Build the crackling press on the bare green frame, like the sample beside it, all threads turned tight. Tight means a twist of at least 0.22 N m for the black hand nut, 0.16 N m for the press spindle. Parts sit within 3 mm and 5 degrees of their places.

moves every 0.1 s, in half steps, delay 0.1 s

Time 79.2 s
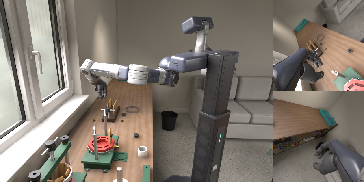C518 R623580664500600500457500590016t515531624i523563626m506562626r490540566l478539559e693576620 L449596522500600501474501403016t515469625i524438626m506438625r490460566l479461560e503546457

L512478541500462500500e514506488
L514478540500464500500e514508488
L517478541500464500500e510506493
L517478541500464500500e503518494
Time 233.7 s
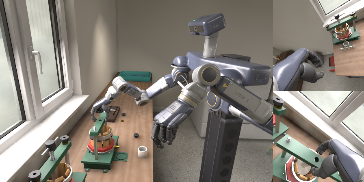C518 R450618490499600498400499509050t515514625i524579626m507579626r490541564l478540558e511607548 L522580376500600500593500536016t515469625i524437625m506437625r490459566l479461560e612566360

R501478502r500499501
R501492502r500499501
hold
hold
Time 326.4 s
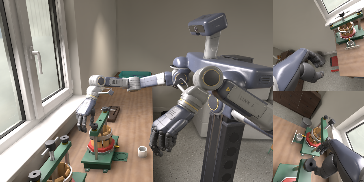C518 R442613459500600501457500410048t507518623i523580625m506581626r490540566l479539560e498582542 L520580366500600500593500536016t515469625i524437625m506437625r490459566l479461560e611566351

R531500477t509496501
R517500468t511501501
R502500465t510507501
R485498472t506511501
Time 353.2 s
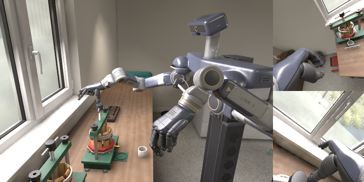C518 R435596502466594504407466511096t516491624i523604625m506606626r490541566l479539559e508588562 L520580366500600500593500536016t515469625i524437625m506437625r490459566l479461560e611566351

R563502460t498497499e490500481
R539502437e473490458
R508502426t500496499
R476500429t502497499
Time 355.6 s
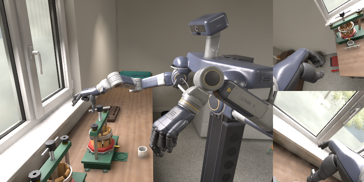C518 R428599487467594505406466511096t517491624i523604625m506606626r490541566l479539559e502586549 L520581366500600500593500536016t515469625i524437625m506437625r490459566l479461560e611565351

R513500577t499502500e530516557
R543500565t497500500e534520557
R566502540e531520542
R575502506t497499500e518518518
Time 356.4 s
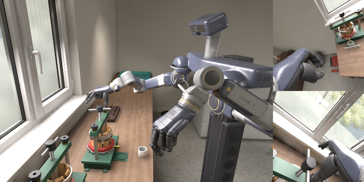C518 R446599494466594504407466511096t513495624i523604625m506606626r490541566l479539559e509591561 L520580366500600500593500536016t515469625i524437625m506437625r490459566l479461560e611565351

R465500437t503500501e469484442
R440498459e477482456
R430500492t504501501e489488479
R431500527t503501500e500494504
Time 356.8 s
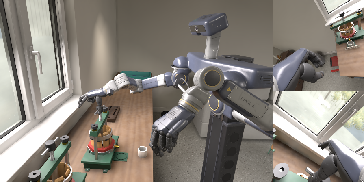C518 R434600483467594505406466511096t516492624i523604625m506606626r490541566l479539559e502587548 L520581366500600500593500536016t515469625i524437625m506437625r490459566l479461560e611566351

R447500555e509500525
R474500575e519504549
R505500579t499500500
R538500568t498501500
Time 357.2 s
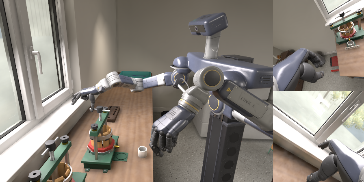C518 R427600494466594504407466511096t518492624i523604625m506606626r490541566l479539559e504587554 L520581366500600500593500536016t515469625i524437625m506437625r490459566l479461560e611566351

R560500545t497500500
R574500515
R573500484t497500500e506508503
R560502455e486498478
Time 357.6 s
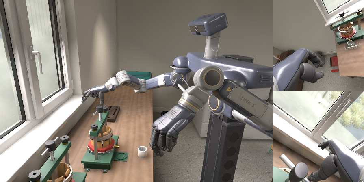C518 R442600500466594504407466511096t516494624i523604625m506606626r490541566l479539559e511592563 L520580366500600500593500536016t515469625i524437625m506437625r490459566l479461560e611565351

R533502433e470492452
R501502425e464486440
R481500433
R470500457t503499500
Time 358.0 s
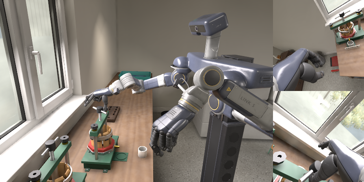C518 R444601487466594504407466510096t513494624i523604625m506606626r490541566l479539559e506591555 L520580366500600500593500536016t515469625i524437625m506437625r490459566l479461560e610566351

R466498479
R468498490t505502501
R469498496
R469498501t508504501
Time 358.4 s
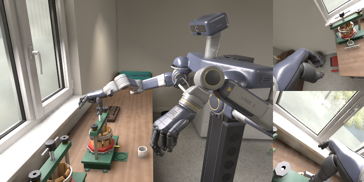C518 R438601482467594505406467510096t511486622i523604625m506606626r490541566l479539559e502589548 L521580366500600500593500536016t515469625i524437625m506437625r490459566l479461560e611566351

R472498503
Rt509509503
Rt509511504
Rt510512504
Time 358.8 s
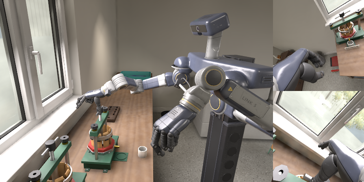C518 R436601482467594504406467509096t511480619i523604625m506606626r490541566l479539559e502588547 L521580366499600500593501536016t515469625i524437625m506437625r490459566l479461560e610565351

Rt511513505
Rt511514505
hold
R498500501t511515505
R519500501t511515505e504504507
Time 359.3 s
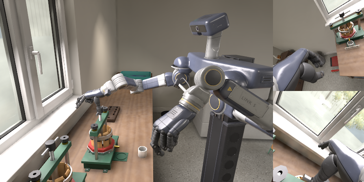C518 R436601482468594504406467509096t512478619i523604625m506606626r490541566l479539559e502588548 L521580366500600500593500536016t515469625i524437625m506437625r490459566l479461560e610565351

R531496504t511514504e503500510
R529484507t508508502
R521468509t503504501 L496500509t500507499i500493500m500493500
R514454509t495498500 L482502525t500515499i500485500m500485500
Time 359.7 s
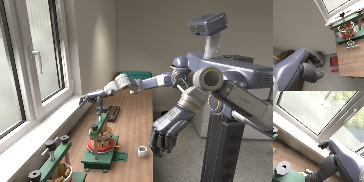C518 R440599482466594504406466510096t524492624i523604625m506606626r490541566l479539559e502588549 L520581366500600500593500536016t515469625i524437625m506437625r490459566l479461560e610566351

R510452511t491496500 L462510543t500523500i500479500m500478500
R513454520500498496500t492496499 L444520561t500522500i500479500m500479500
R522462538500498491500 L437528574e419476488
R537470562499496489500t498499500e515490546 L439532582e413476494
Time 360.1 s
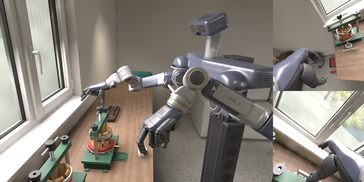C518 R444588486468595504406468510096t517489623i523604625m506606626r490541566l479539559e501583551 L510584376500600500593500536065t515493625i524413626m506413625r490459566l479461560e595561348

R551478579498494488500e525500561 L448536586t500502500e406484498
R556484586498496488500e532508565 L456538589e403490506
R555488587500496487500e537510562 L462542590e404496515
R553490587500494487500e544500567 L465546588e402500520
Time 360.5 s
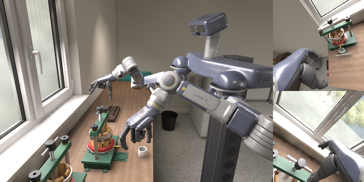C518 R453584500475597502403475508096t515488623i523604625m506606626r490541566l479539559e506583562 L500592393500600500593500536072t515497624i524410625m506410625r490459566l479461560e580559349

R550492587500494487500e555478584 L470550588503502501500e407508524
R550492587500494487500e569458592 L477552589504508503500e419518527
R553492587501496484500e582450592 L483552588506512503500e434526528
R553492587499496485500e587466576 L488552588508514503500e438532528
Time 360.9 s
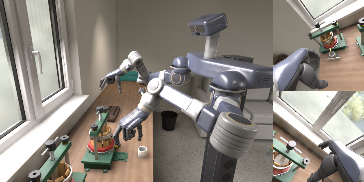C518 R466582521486599501401486503096t515488623i523604625m506606626r490541566l479539559e525577585 L492605415499600502595500532072t515497624i524410625m506410625r490459566l479461560e556562356

R552494586500494487500e589482562 L494554587508516503500e445536533
R549494585500494487500e590488550 L498558587508516503500e444538536
R545494580501496488500e578498536 L502558585508514503500e450540538
R539496570500498491500e561512522 L505558583508514503500e455544539
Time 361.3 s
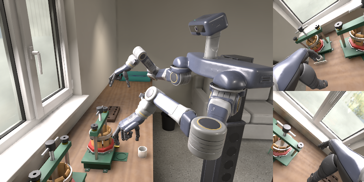C518 R477581538495600500400495499096t515488623i523604625m506606626r490541566l479539559e540574594 L491616433499600507597500522072t515497624i524410625m506410625r490459566l479461560e547568362

R532498556500498496500 L510560583508516503500e459544542
R524498542 L514562583508516503500e463544542
R517498527 L520562580508514503500e467546545
L524562580507514501500e471548547
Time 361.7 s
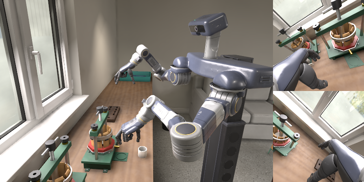C518 R484581551499600500400499498096t515488623i523604625m506606626r490541566l479539559e552578598 L493629452499599513599500511072t515497624i524410625m506410625r490459566l479461560e537578371

R503498501 L528562578507514501500e477550546
L529562577510514502500e482548548
L535562574509514500500e488548545
L540560572509514500500e491548548
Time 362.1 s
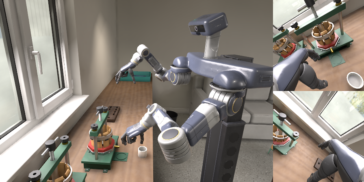C518 R485581553499600500400499498096t515488623i523604625m506606626r490541566l479539559e554578598 L499644471500598519600500500072t515497624i524410625m506410625r490459566l479461560e532588382

L540556567507514501500e494544544
L537550557507512501500e499538537
L534542543504510500500
L527530531503506501500
